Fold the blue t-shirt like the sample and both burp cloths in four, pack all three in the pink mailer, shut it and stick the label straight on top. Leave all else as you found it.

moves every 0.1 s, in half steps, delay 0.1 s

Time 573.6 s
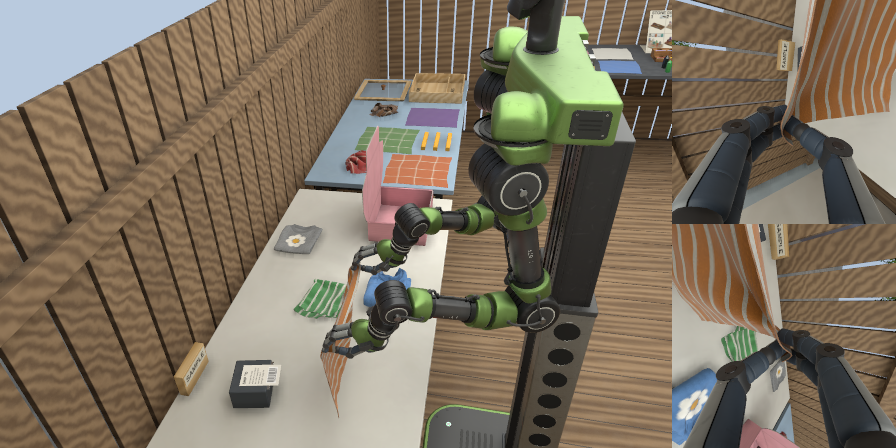C535 R500754550416550521452413512000t500496645i512501647m488503646e609735584 L480754473416550522548587488000t500506645i512498647m488498647e601732477

hold
hold
hold
hold
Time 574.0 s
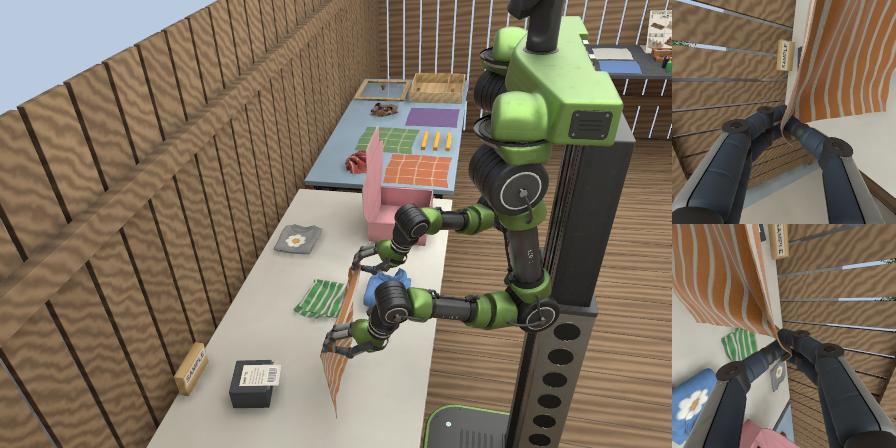C535 R500754550416550521452413512000t500496645i512501647m488503646e609735584 L480754473416550522548587488000t500506645i512498647m488498647e601732477

hold
hold
hold
hold
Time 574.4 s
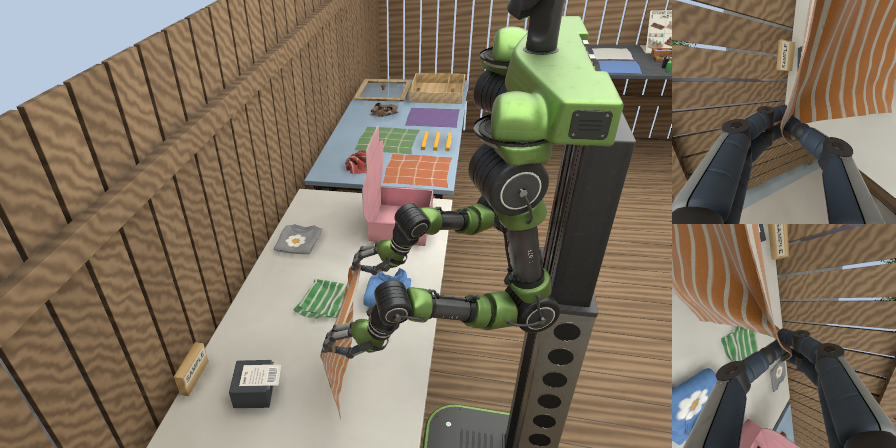C535 R500754550416550521452413512000t500496645i512501647m488503646e609735584 L480754473416550522548587488000t500506645i512498647m488498647e601732477

hold
hold
hold
hold
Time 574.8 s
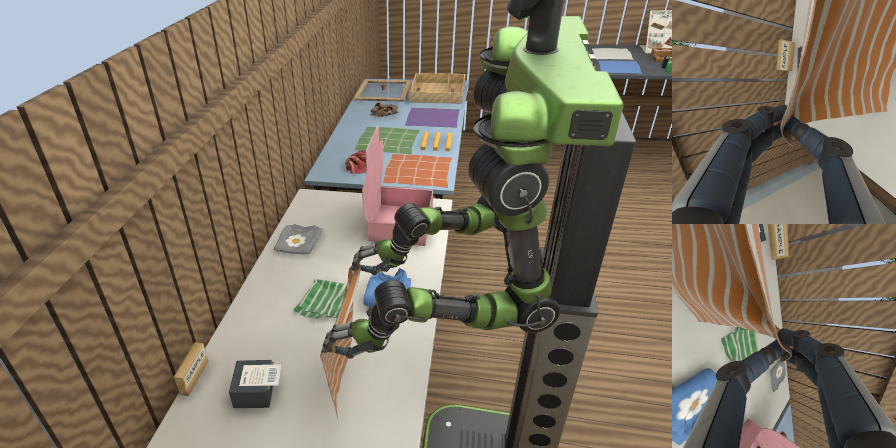C535 R500754550416550521452413512000t500496645i512501647m488503646e609735584 L480754473416550522548587488000t500506645i512498647m488498647e601732477

hold
B495500500
B482500500
B468500500
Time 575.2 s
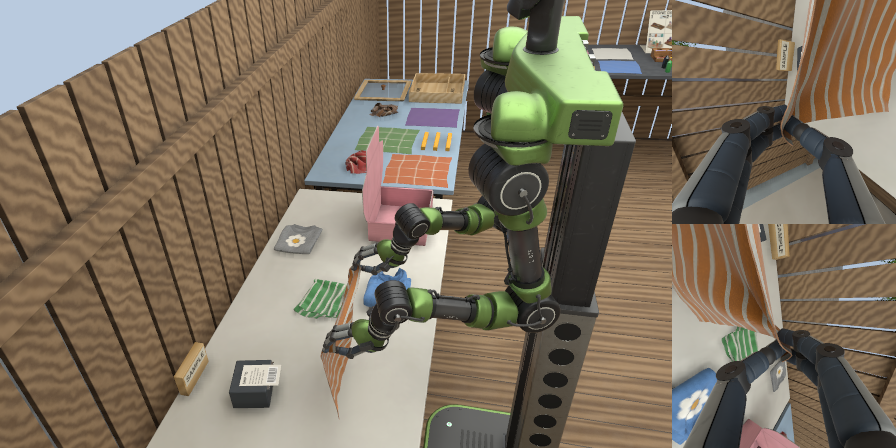C535 R501755550416550521451414512000t500496645i512501647m488503646e611735583 L481755473416550522549586488000t500506645i512498647m488498647e604732476

B462500500
B468500500
B482500500
hold
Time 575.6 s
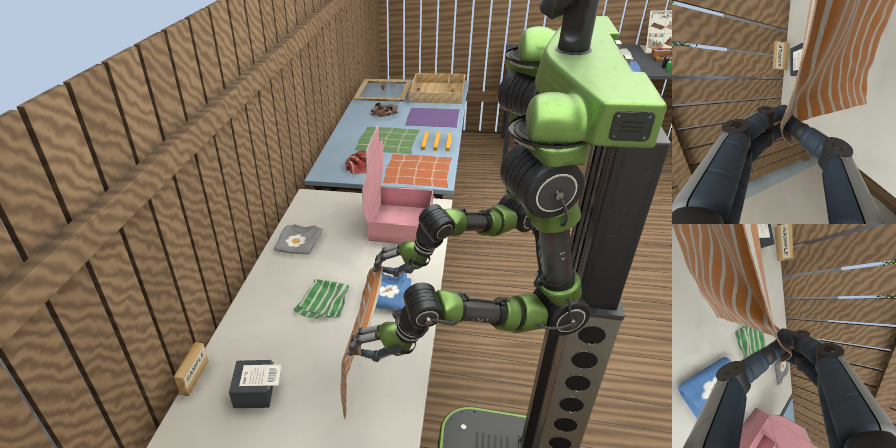C535 R519753545415549521453413512000t500496645i512501647m488503646e624735580 L499753468416549522547587488000t500506645i512498647m488498647e617732473

hold
hold
hold
hold
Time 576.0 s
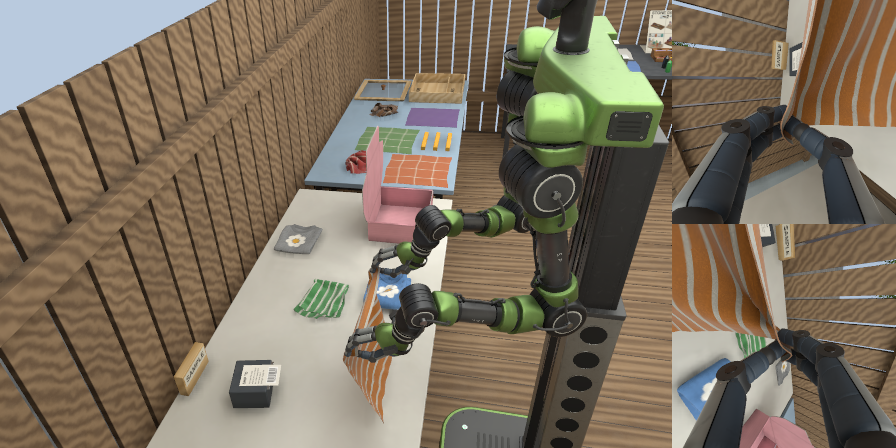C535 R513755547416551521451414512000t500496645i512501647m488503646e623735579 L493755470416550522549586488000t500506645i512498647m488498647e615732473

hold
hold
hold
hold
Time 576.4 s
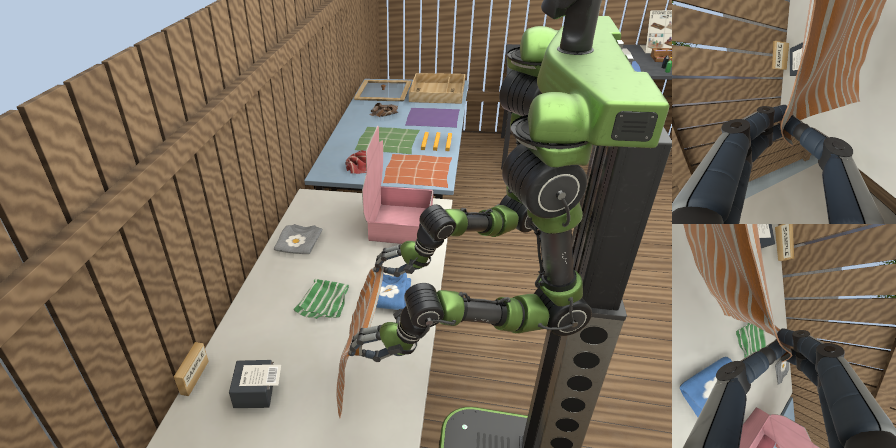C535 R516754546416550521452413512000t500496645i512501647m488503646e624735580 L496754469416550522548587488000t500506645i512498647m488498647e616732473

hold
hold
hold
hold
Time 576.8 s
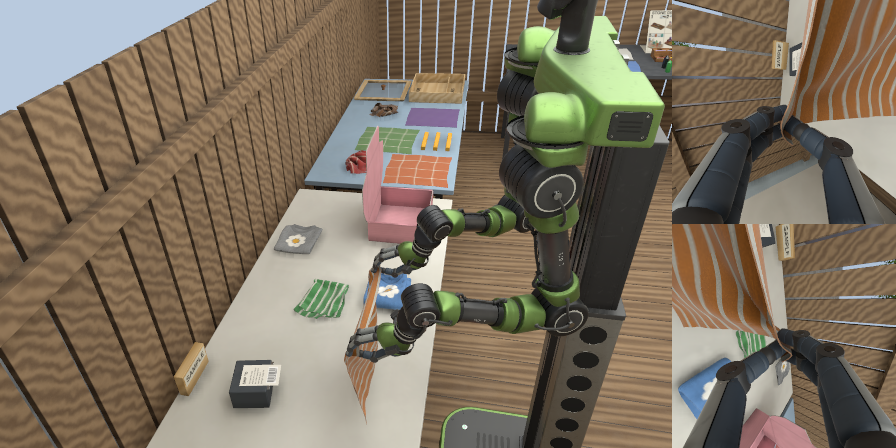C535 R514754546416550521451413512000t500496645i512501647m488503646e623735580 L494754469416550522549587488000t500506645i512498647m488498647e616732473

hold
hold
hold
hold
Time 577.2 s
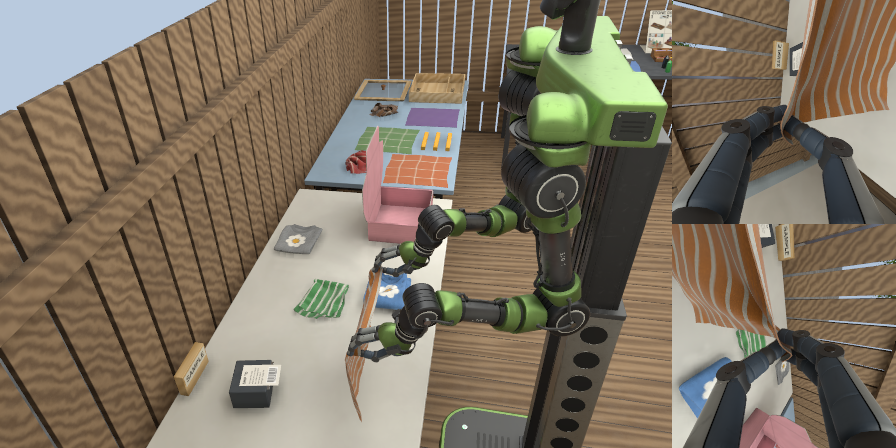C535 R515754546416550521452413512000t500496645i512501647m488503646e624735580 L495754469416550522548587488000t500506645i512498647m488498647e616732473

hold
hold
hold
hold
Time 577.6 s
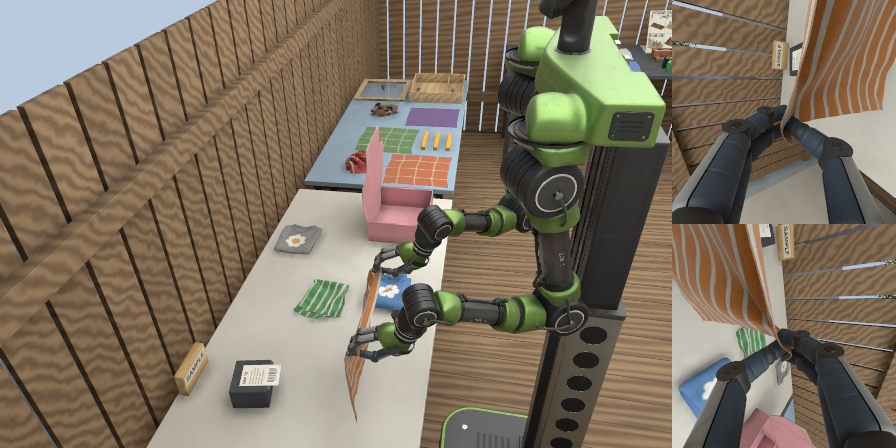C535 R515754546416550521451413512000t500496645i512501647m488503646e624735580 L495754469416550522548587488000t500506645i512498647m488498647e616732473

R507510500499500497500 L507508500499500497500
R511522497 L511520497
R513536498497500493500 L513536498497500493500
R513544498496500491500 L511546497496500491500
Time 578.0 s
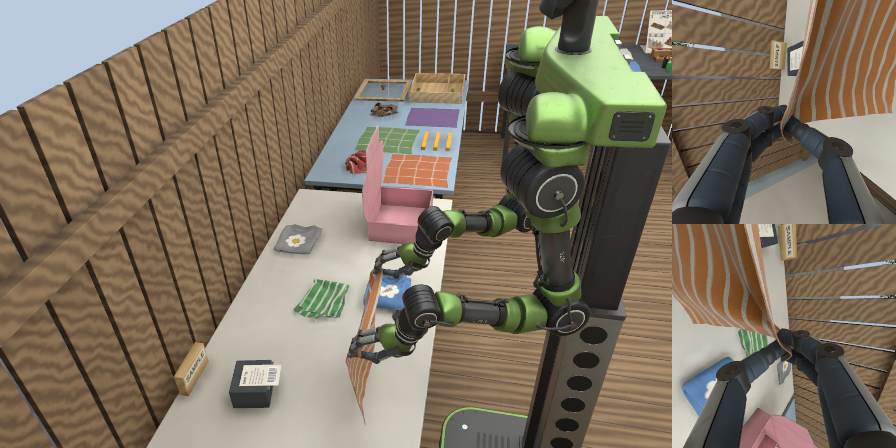C535 R516757546417552521450414512000t500496645i512501647m488503646e624735580 L496757469417551522550586488000t500506645i512498647m488498647e617731474

R504546500497500489500 L504548500497500489500
R496544502497500489500 L495544501499500490500
R477540507498500492500 L477538507498500492500
R462536512497500493500 L463534510497500493500
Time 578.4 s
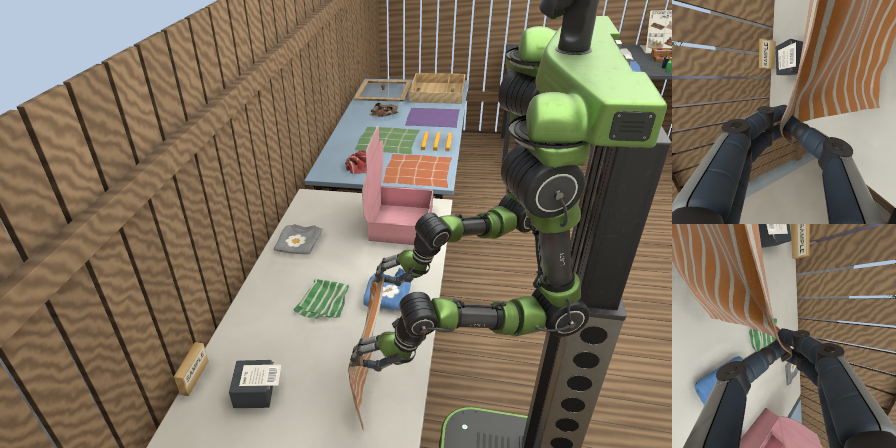C535 R515765546420557520445418514000t500496645i512501647m488503646e623735579 L495765469420556521555583487000t500505645i512498647m488498647e614732473

R452534513499500495500 L454532514497500493500
R452532513497500493500 L451532515497500493500
R452532513498500492500 L452532513498500492500
R457532513498500492500 L455532512498500492500
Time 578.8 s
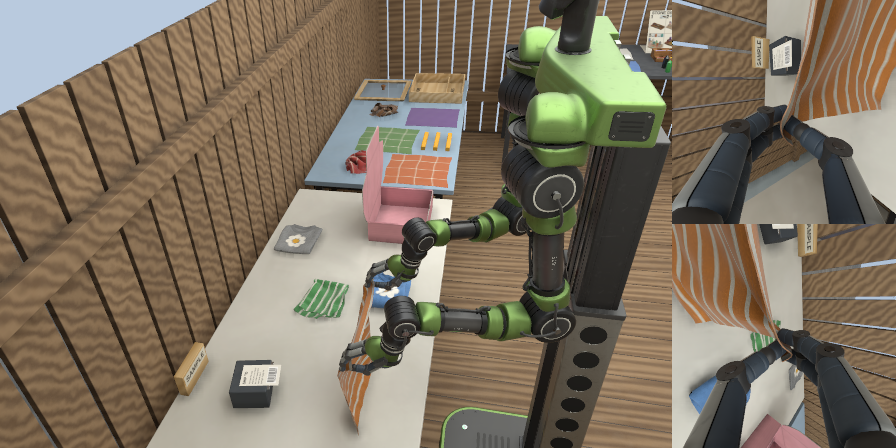C535 R507771548422560520442420515000t500496645i512501647m488503646e618735576 L487771471422560520558580485000t500505645i512498647m488498647e606734470

R457532513498500492500 L458532512498500492500
R458532512 L459532513497500493500
R458532512499500495500 L458532515499500495500
R458532512499500495500 L457532513499500495500
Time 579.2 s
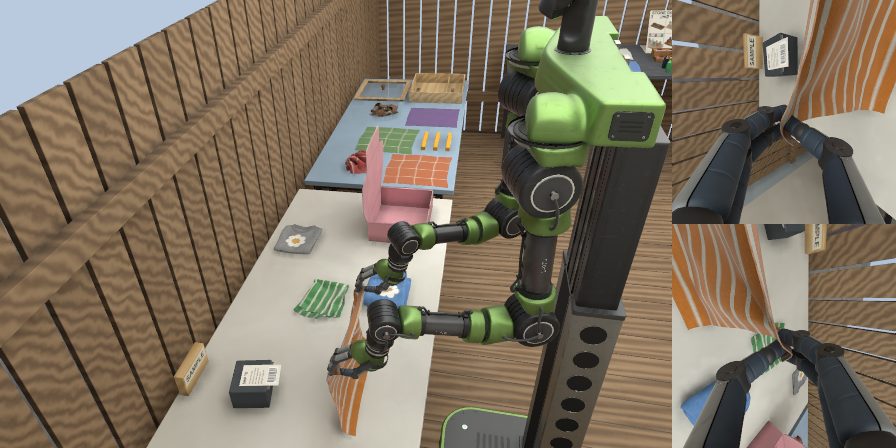C535 R499776550425563519439422515000t500496645i512501647m488503646e611735573 L480776473425563519561577485000t500505645i512498647m488498647e597735469

R459534513497500493500 L458532512499500495500
R457534513497500493500 L458534512497500493500
R459534513497500493500 L459534513497500493500
R459534513499500495500 L459534513499500495500
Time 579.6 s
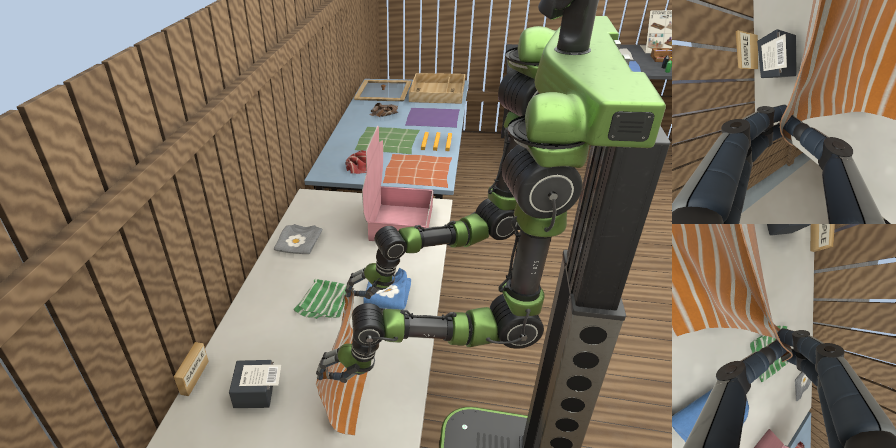C535 R493781552427566518436425516000t500496645i512501648m488503646e605734572 L473782475427566519564575484000t500505645i512498647m488498647e590735469

R459534513499500495500 L459532513499500495500
R459534513499500495500 L459532513499500495500
R459534513499500495500 L458534512499500495500
R458534512499500495500 L458534512499500495500
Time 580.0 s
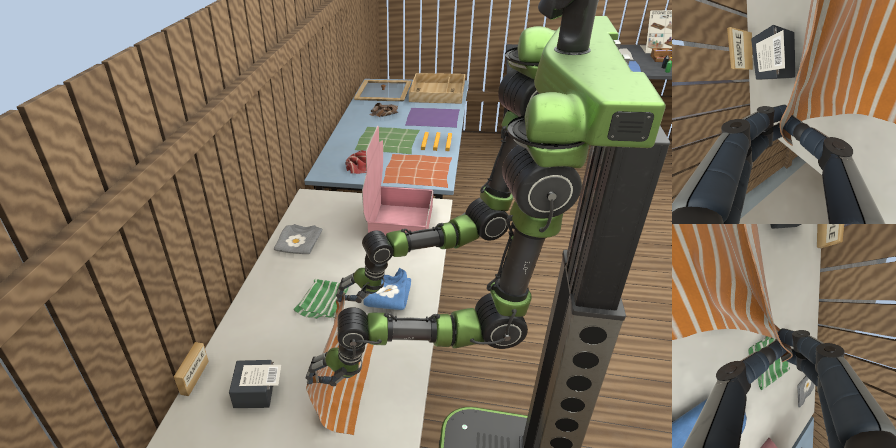C535 R485788554429569518433427517000t500496645i512501648m488503646e596733570 L465788477430569518567573483000t500505645i512498647m488498647e579735469

R459534513499500495500 L459534513499500495500
R459534513499500495500 L459534513499500495500
R459534513499500495500 L459534513497500493500
R459536513499500495500 L459534513497500493500
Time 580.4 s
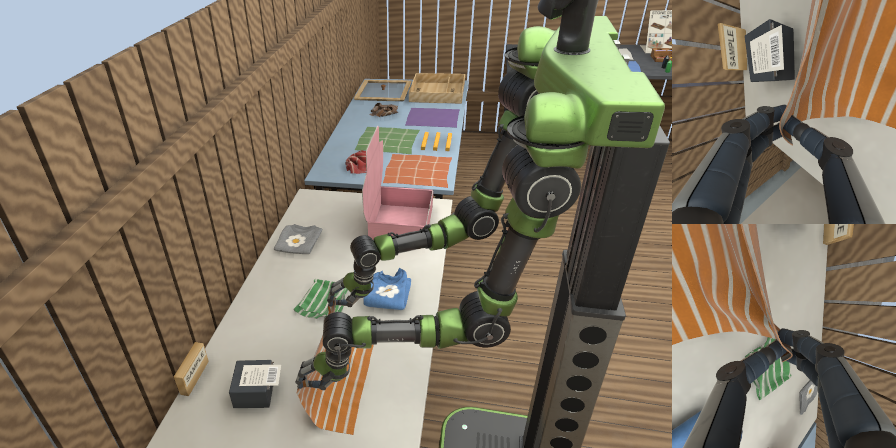C535 R478794556432571517431430517000t500496645i512501648m488503646e587730569 L458795479432571518569570483000t500505645i512498647m488498647e570733470

R459536513497500493500 L459534513
R462534512497500493500 L462534512499500495500
R468530511 L468530511
R476522509 L476522509499500495500
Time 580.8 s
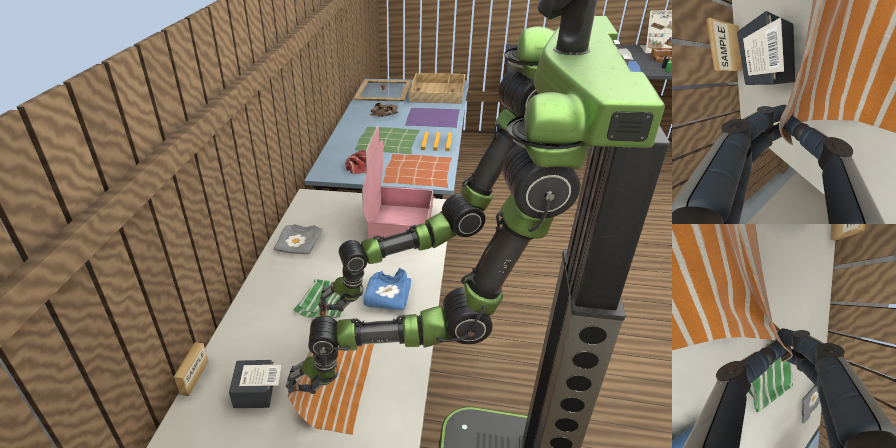C535 R471801557434574517429432518000t500496645i512501648m488503646e577726568 L451801481434573517571568482000t500505645i512498647m488498647e560730470

R487512506499500497500 L487512506
R496504502
L502500501
hold
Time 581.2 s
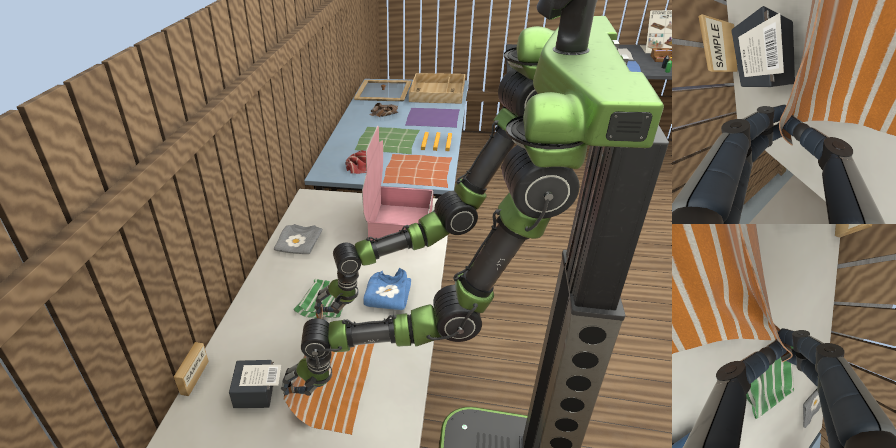C535 R469803558435574516428433518000t500496645i512501648m488503646e574724568 L449803481436575517572567482000t500505645i512498647m488498647e557729471

hold
hold
hold
R502508501 L502508501
R503518499 L504518500
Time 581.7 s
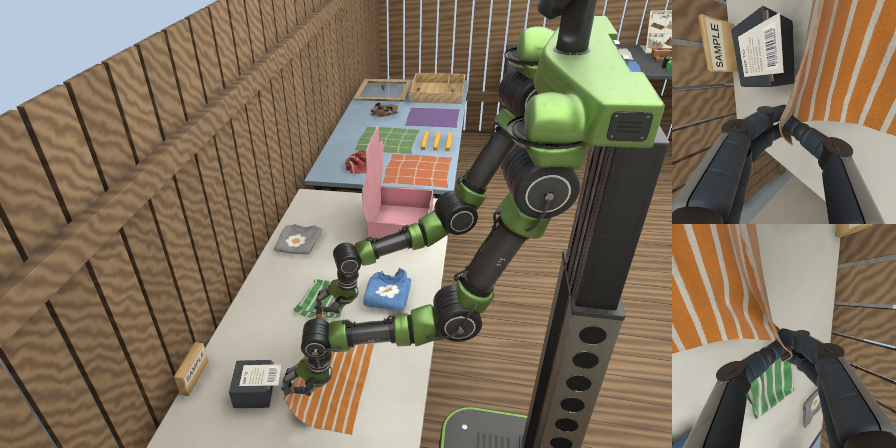C535 R469803558435574516428433518000t500496645i512501648m488503646e574724568 L449803481436575517572567482000t500505645i512498647m488498647e556729471

R507530497 L508528498
R513536494 L514536497
R520536494 L520536494
R527532493 L527532493
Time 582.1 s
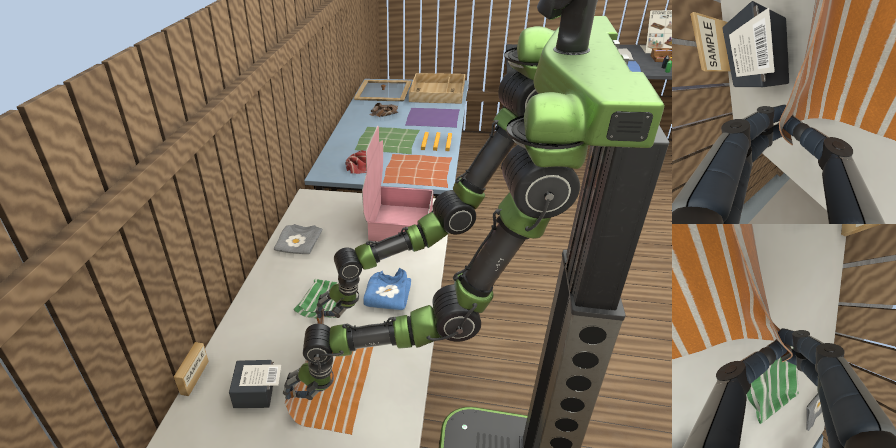C535 R469808557435574517428433518000t500496645i512501648m488503646e573723567 L450808481435575517572567482000t500505645i512498647m488498647e556729471

R537526492 L536526491
R546522490 L544522489
R548518490 L548518490
R549518488 L548516490
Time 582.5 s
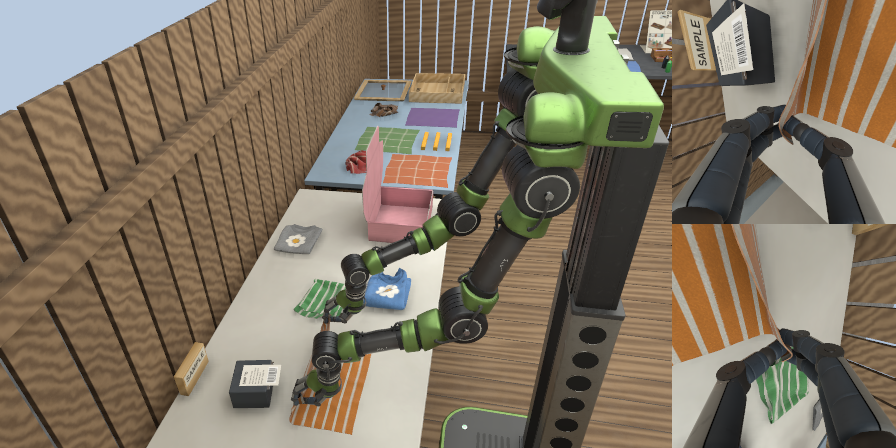C535 R476813556435574517428433518000t500496645i512501648m488503646e578726567 L456813479435575517572567482000t500505645i512498647m488498647e562731470

R547518489 L548516490
R547518489 L547518489
R546518490 L545516488
R547516489 L547518489
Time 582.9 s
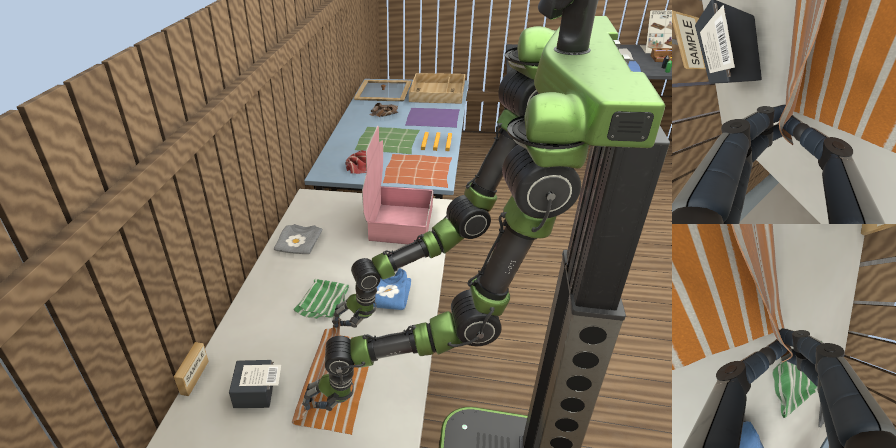C535 R484816554435574517428433518000t500496645i512501648m488503646e585729568 L464816477436575517572567482000t500505645i512498647m488498647e569733469

R547516489 L547516489
R547518489 L547518489
R546518490 L547518489
R546522490499500497500 L544520489498500499500
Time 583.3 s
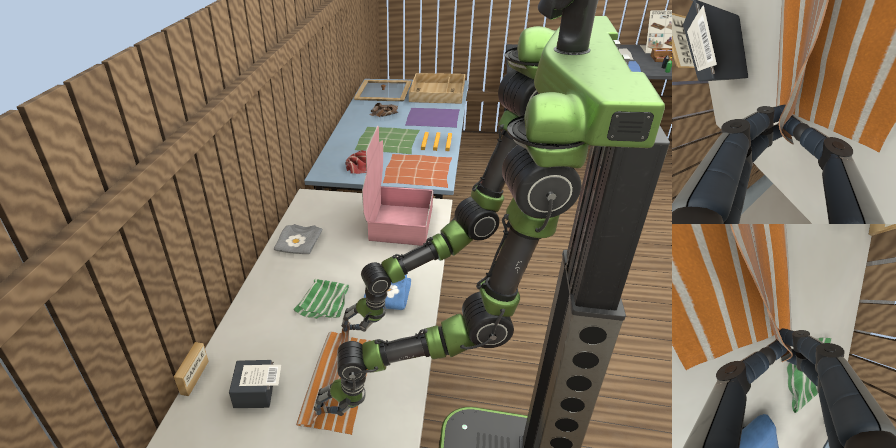C535 R491819552435574517428433518000t500496645i512501648m488503646e591731568 L471819475435574517572567482000t500505645i512498647m488498647e575734469

R544522489 L544522489499500497500
R544522489499500495500 L542522488499500497500
R543524491 L544524489499500497500
R541524490 L541524490498500496500
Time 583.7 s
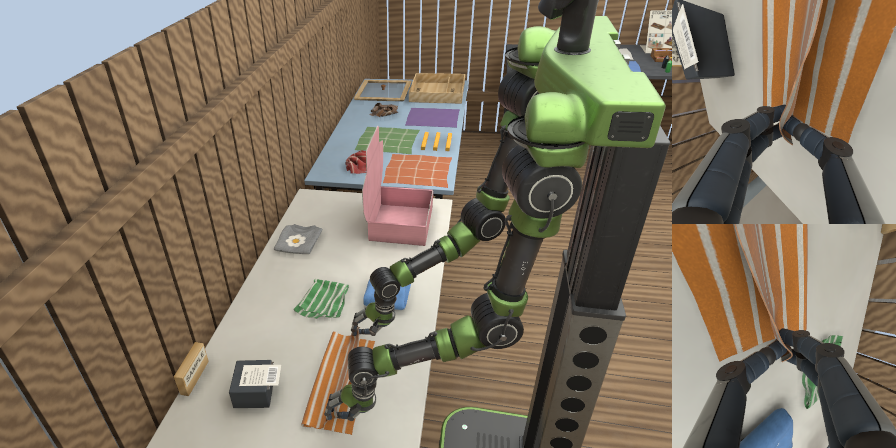C535 R498823550437576516426435519000t500496645i512501648m488503646e595732569 L478823473437576517573566482000t500505645i512498647m488498647e580735469

R540528492499500495500 L540526492499502495500
R536528491499500495500 L537528492497500493500
R530526493497500493500 L530526493499500495500
R525522494499500495500 L522522495499500495500
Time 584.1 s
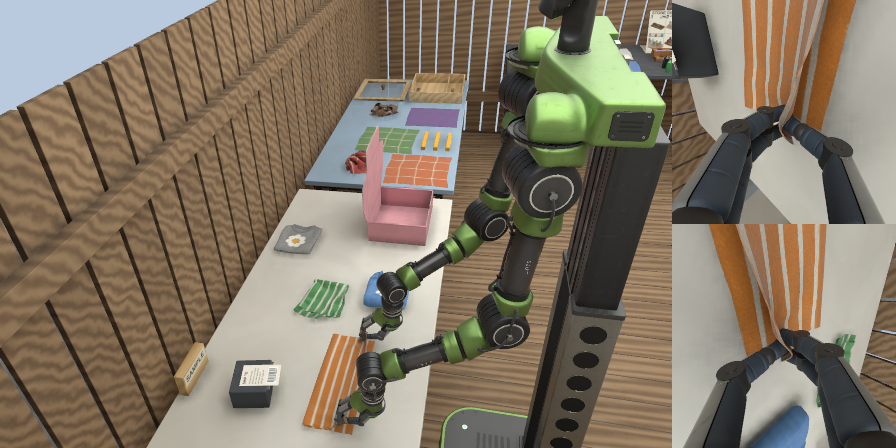C535 R504828549439578516425437519000t500496645i512501648m488503646e597733569 L484828472439578516575563481000t500505645i512498647m488498647e583735469

R515514498 L514514497
hold
L504500500
hold
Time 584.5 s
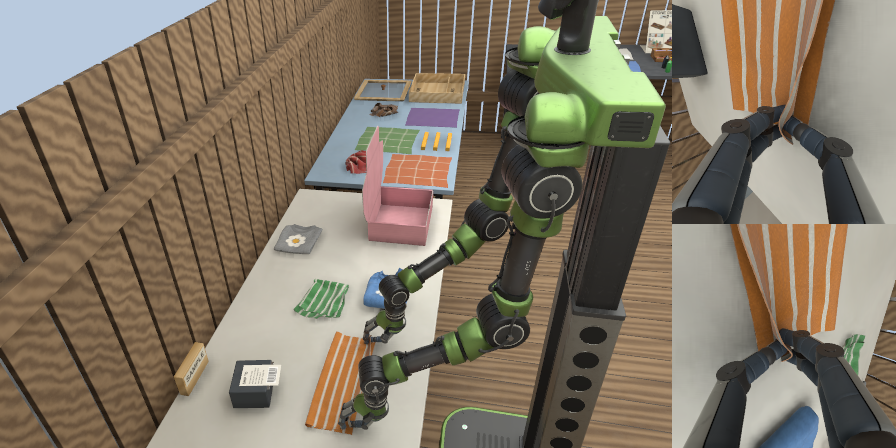C535 R506830548440579516424438519000t500496645i512501648m488503646e597733569 L486830472440579516576562481000t500505645i512498647m488498647e583735469

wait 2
R503498499t500524486 Lt500476485i500519489m500521488
R503496499t500518490i500485491m500486493 L503496499t500482489i500514492m500515491
Rt500501497i500502497m500501498 L503494499t500498497i500498498m500499497
R502494501t500497500i500504499m500503500 Lt500502500i500496500m500496499
Rt500486501i500513499m500513500 L503494499t500512501i500486500m500486500
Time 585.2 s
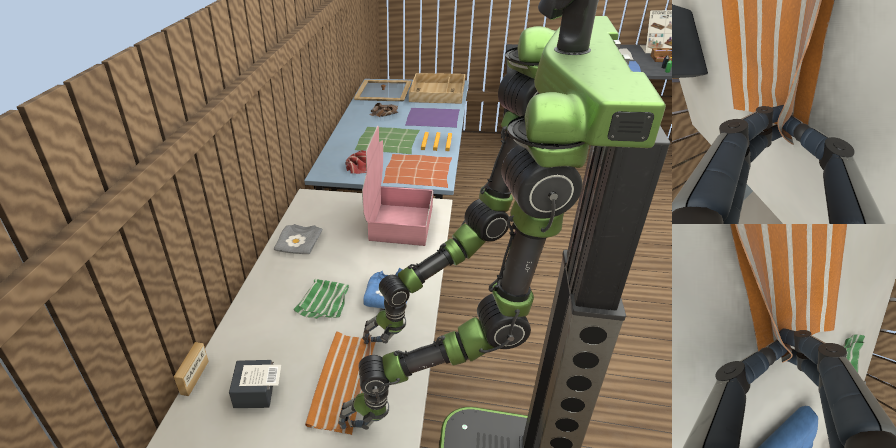C535 R506829548440579516424438519000t500495644i512505647m488505646e597733569 L486829471440579516576562481000t500506644i512495646m488495646e583735469

R504494500t500491502i500508500m500507501 L504494500t500508502i500492500m500492500
Rt500486501i500514500m500513500 Lt500513501i500486500m500487500
R504494500t500496500i500505500m500504500 L503494502t500504500i500495500m500496500
Rt500494500i500507500m500507500 L502494501t500507500i500493500m500493500
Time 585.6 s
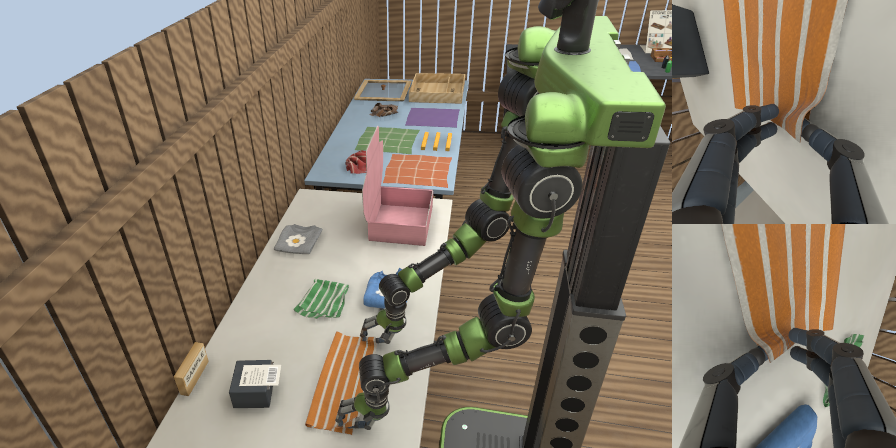C535 R506828548440579516424438519019t500481646i512517646m488517647e598733569 L486828471440579516576562481018t500518646i512483646m488483646e584735469

R502494501 L502494501
Rt500497500 L503494499
R504494500 L505494499
R514496497 L514496497
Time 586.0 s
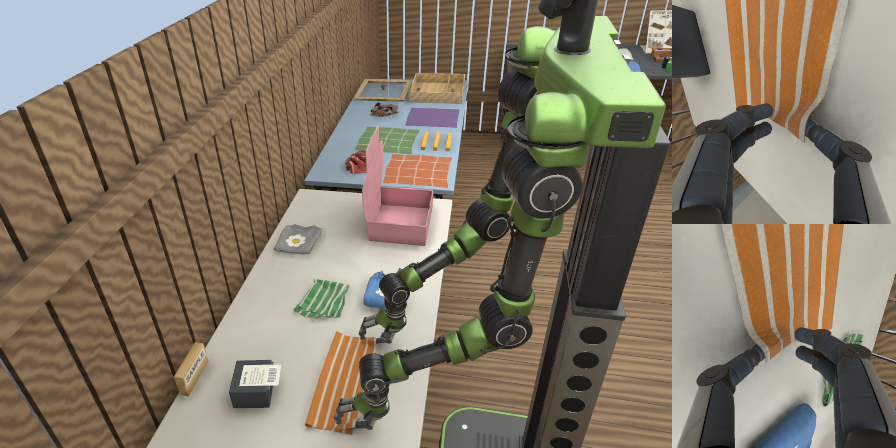C535 R506828548440579516424438519025t500478646i512521647m488520647e598733569 L487828471440579516576562481026t500522646i512479646m488479646e584735469

R525494494 L524496496
R536492491 L536492491
R544486489 L543486491
R545478488 L546476493
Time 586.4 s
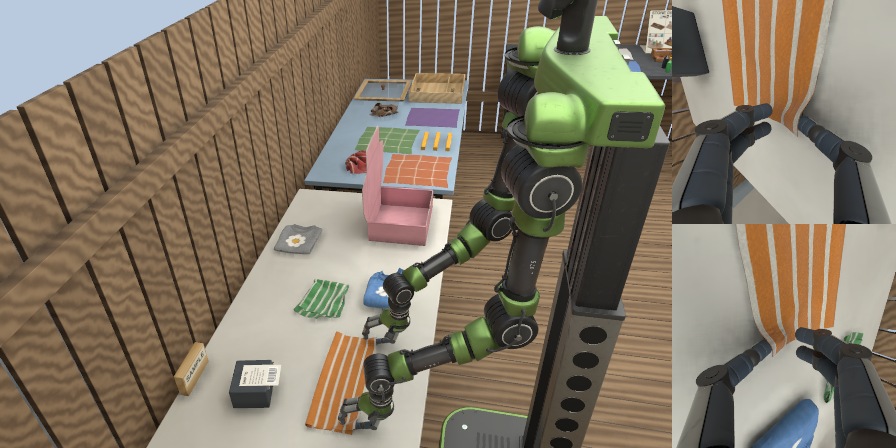C535 R511827547440579516424438519025t500478646i512521647m488521647e603734570 L491827470440579516576562481026t500522646i512479646m488479646e589735469

R540464484t500499500i500501500m500501500 L544464496t500501500i500499500m500499500
R530454485496504500500 L534454502501496498500
R519448488494508499500t500497500i500504500m500504500 L524448507503492495500t500503500i500497500m500497500
R505446491489514495500t500497500i500503500m500503500 L513444513508486491500
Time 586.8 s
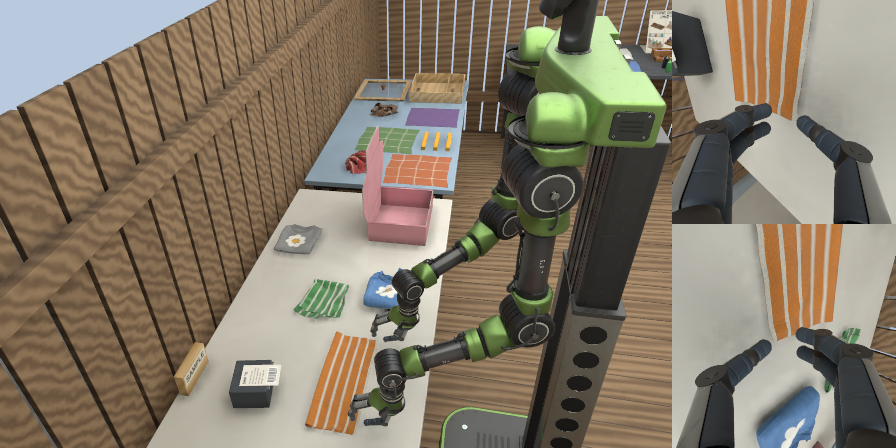C535 R516820545441579515424439521028t500477646i512522647m488522647e610735573 L497820470441579515577561482029t500524646i512478646m488478647e597735469

R494446494484520495500t500497500i500503500m500503500 L505444515510480487500t500504500i500496500m500496500
R485444498481522493500t500497500i500503500m500503500 L500444516514478485500i500496500
R478444501481524493500t500497500i500504500m500504500 L496446518514476485500t500503500i500496500m500496500
R476450504483520494500t500497500 L492452516513480487500t500502500
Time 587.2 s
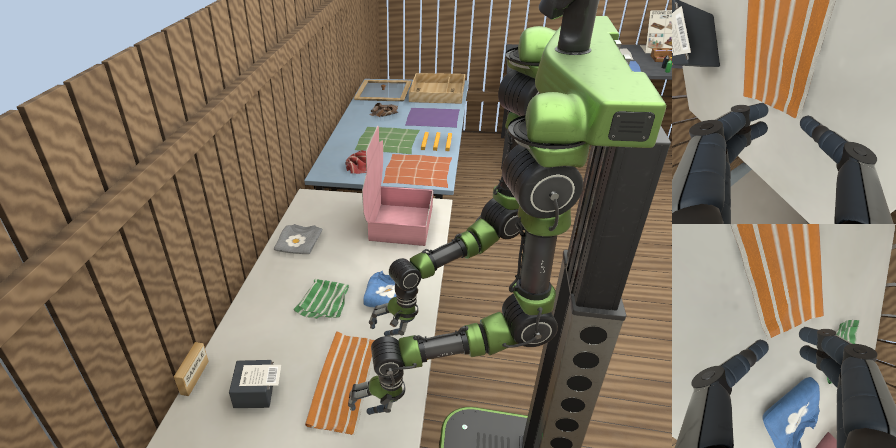C535 R515811544446583514425445536036t500473646i512526647m488526647e610735573 L497811473445583514583556496037t500527646i512473646m488474647e597735469

R479460504486518496500 L491460515509484489500
R486476503 L494474510507490492500
hold
hold
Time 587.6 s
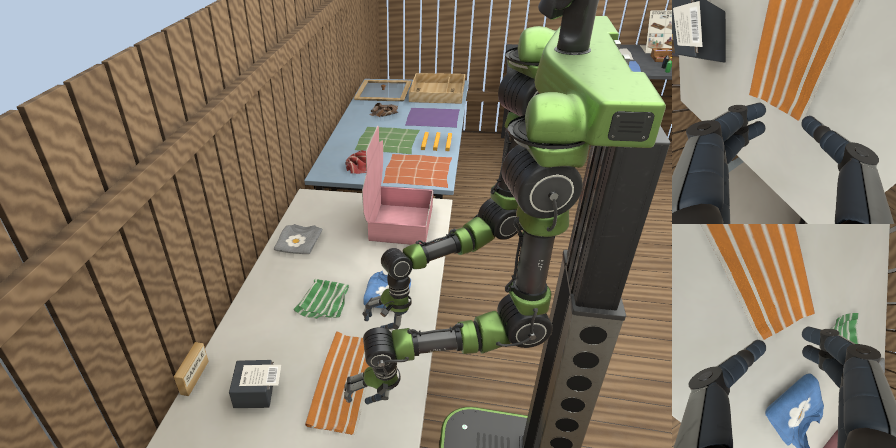C535 R512806544448585513427448545040t500471646i512528647m488528647e608735573 L496806475449585514586551505040t500529646i512472646m488472647e595735469

L503498499500500500500
R502498501500500500500
hold
R496496500498504499500 L502496501501496498500
R487492499495510497500 L502492501502492497500
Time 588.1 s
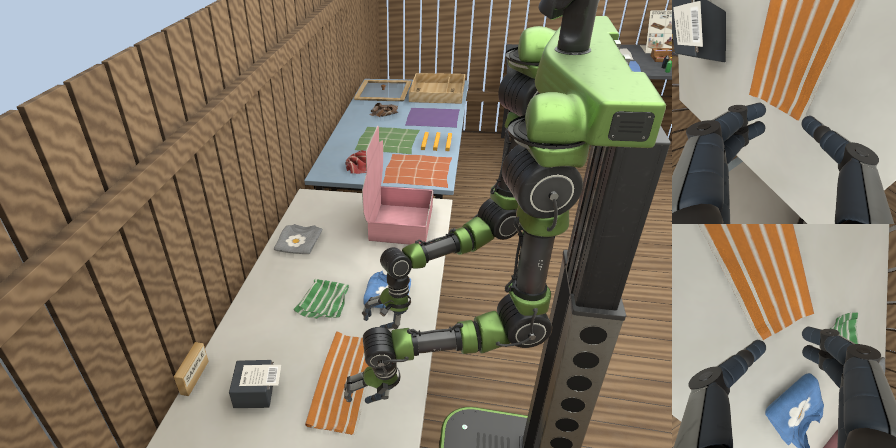C535 R511806544449585513427449545040t500471646i512528647m488528647e608735573 L496806474449585514586551505040t500529646i512472646m488472647e595735469

R473486495490518494500t500499500i500501500m500501500 L501486503506484494500t500501500i500499500m500499500
R458480493486528492500 L499480502510476492500
R448476489483536490500t500499500 L499476502512470488500t500502500
R443474486482540487500i500501500m500501500 L499474502513466487500i500499500
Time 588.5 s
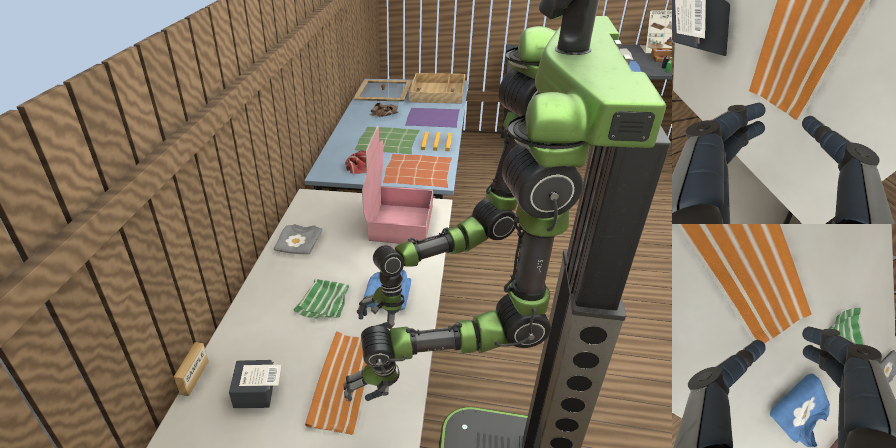C535 R505804543454588514432455558041t500470646i512529647m488529647e600734571 L496804475451587512587547518041t500530646i512471646m488471647e594735469

R442472484481540486500t500499500i500501500m500501500 L498472503514466485500i500499500m500499500
R445472483479540488500i500501500 L500472504516464486500
R448470482479540488500t500498500i500501500m500502500 L499472506516466486500t500501500i500499500m500499500
R450472482479540488500i500501500 L499472506516466486500i500499500m500499500
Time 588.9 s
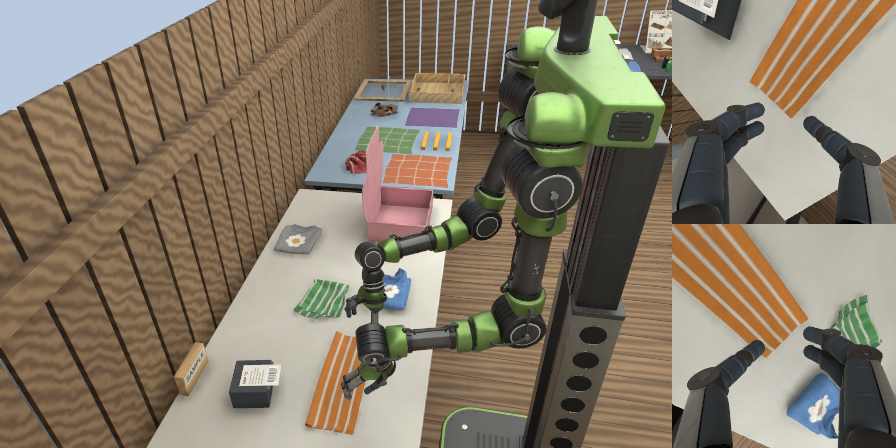C535 R496800540465593514445468577043t500469646i512530647m488530647e589730568 L496799475456589510584537539043t500531646i512470646m488470647e591735469

R451470480479540488500i500502500 L498472508513466487500t500502500i500498500m500498500
R454472479479540488500 L498472508514464485500
R455472477479540488500t500499500m500501500 L498474508514464485500
R459472475479540488500 L498472508516466486500
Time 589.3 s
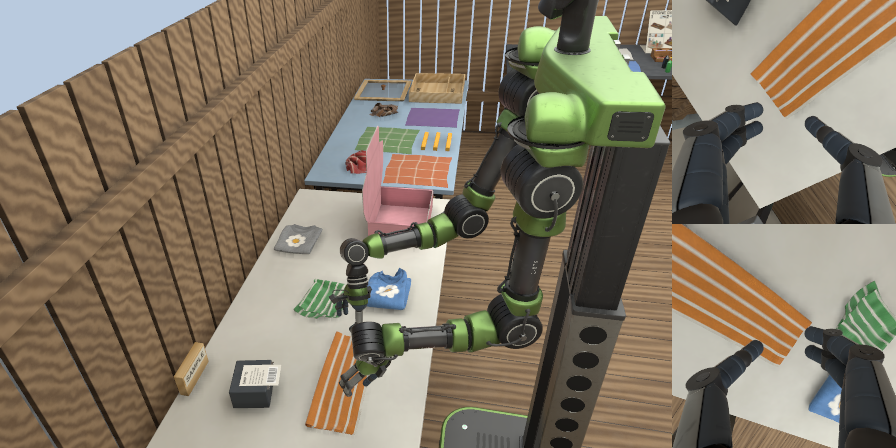C535 R488795536475596510463481591046t500468646i512531647m488531647e579727567 L495795476462592508577527558046t500532646i512469646m488469647e589735469

R462472474481540489500t500499500i500501500m500501500 L497472510513466487500t500501500i500499500m500499500
R467472473484538488500 L497472512513466487500
R468472471487536487500t500499500i500501500m500501500 L497472520510466487500i500499500m500499500
R469472470489534487500 L500472531508466486500
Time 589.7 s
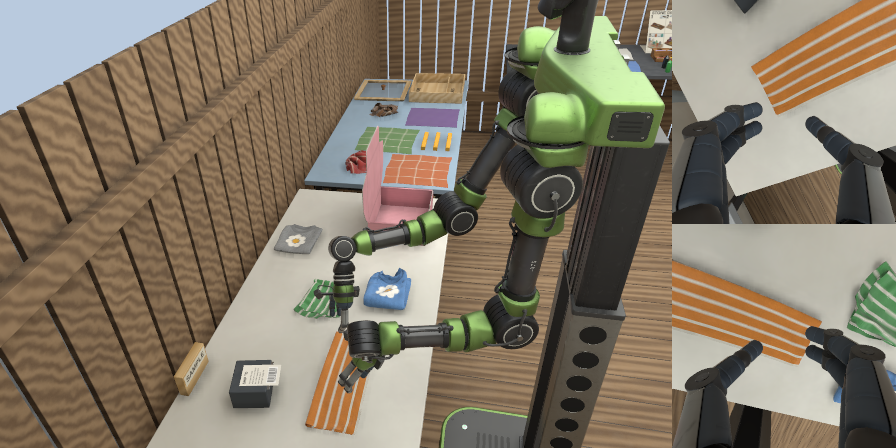C535 R483791532483598506481491598047t500467646i512532647m488532647e573724566 L494791478467594509567517572048t500533646i512468646m488468647e587735469

R470472468491532488500t500499500i500501500m500501500 L502472546507464485500t500501500i500499500m500499500
R471472466493530489500 L503472560505464484500
R472472465494530487500t500499500i500501500m500501500 L506472574505464484500i500499500m500499500
R472470462496530488500i500501500 L507472584507466485500
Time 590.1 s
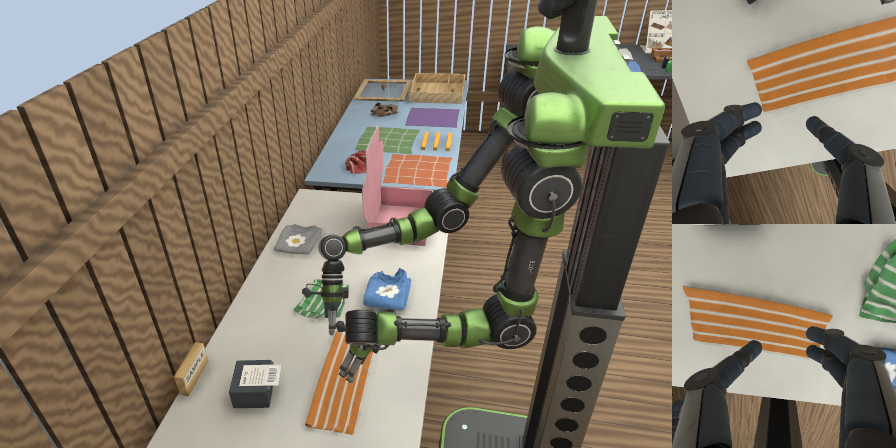C535 R477787526493600503501497600049t500466646i512533647m488532647e564718563 L494786487475597505550509586049t500534646i512467646m488467647e586735469

R476472459494530487500t500499500i500501500m500501500 L508472594507466485500t500501500i500499500m500499500
R477472458494530487500i500501500m500501500 L510470600507466485500
R481474463495528490500 L510474595506468487500
R485478467495522492500 L510478581505474489500
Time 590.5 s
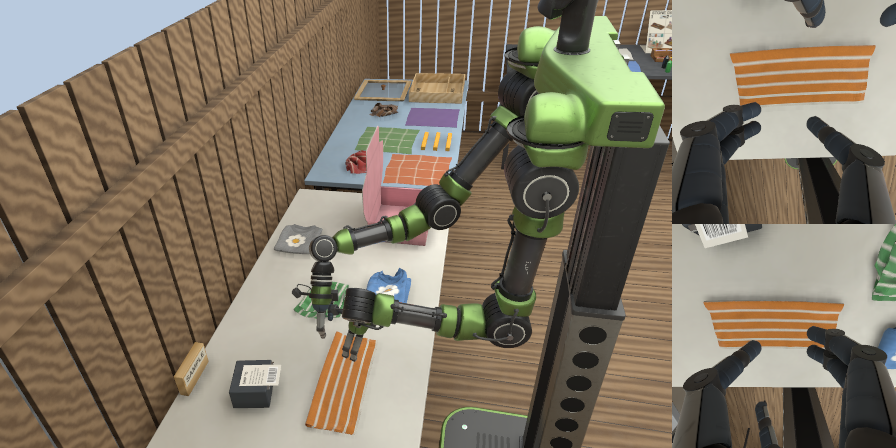C535 R473782519501600501518499598050t500466646i512533647m488533647e558712559 L495782502482598504533502594051t500534646i512467646m488467647e585735470

R493484477496516495500 L507484558504482493500
R498490487
hold
L502498504
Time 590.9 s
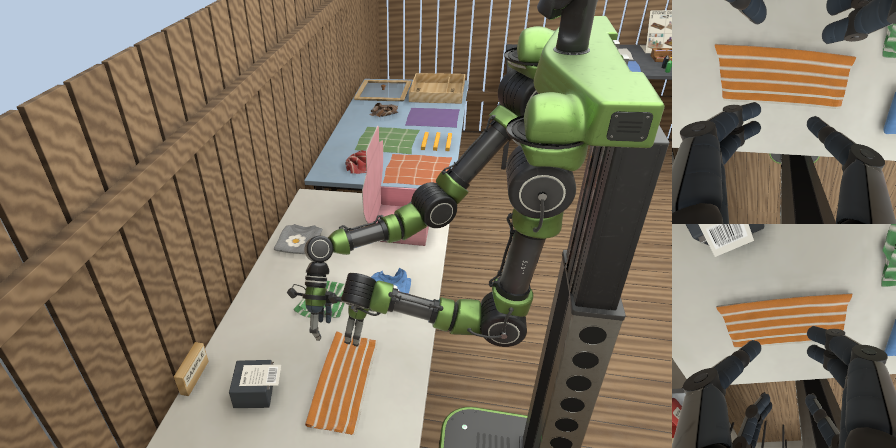C535 R471781516503600499525500597051t500466646i512533647m488533647e556710558 L496780509485599504526500597051t500534646i512467646m488467647e584735471

R502498501500500500500 L503498502500498500500
hold
hold
hold
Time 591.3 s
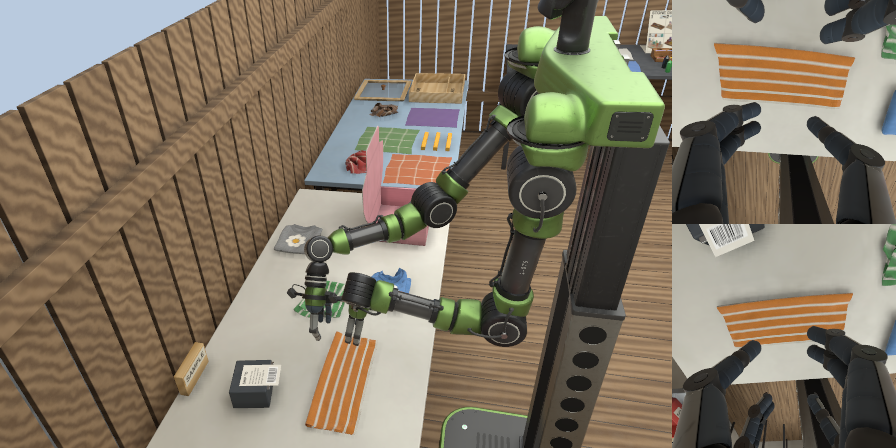C535 R471781516503600499525500597051t500466646i512533647m488533647e556710558 L496780509485599504525500597051t500534646i512467646m488467647e584735471

hold
hold
hold
R505498503
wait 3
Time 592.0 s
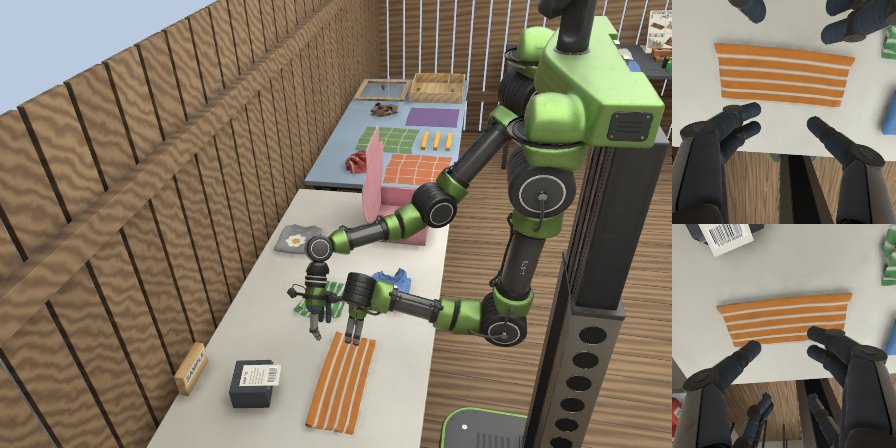C535 R471781516503600499525500597051t500466646i512533647m488533647e556710558 L496780509485599504525500597051t500534646i512467646m488467647e584735471

hold
R503500499 L502502501
R503508499e496508500 L502510501e495512501
R503522499e496522500 L502524501e496524500
R503538502e496538500 L502538501e497540501
R503552502e496544500 L502552501e497548501
